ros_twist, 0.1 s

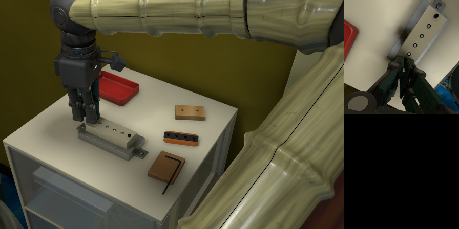R 494 101 935, 0 -1 -100, -96 -28 0, 5. Camera 15 -325 1446, 71 33 -63, 47 -88 7

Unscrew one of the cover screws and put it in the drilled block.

twist: {linear: {x: -0.022, y: -0.018, z: 0.001}, angular: {x: 0.02, y: 0.01, z: 2.12}}
gripper: {position: 0.000}
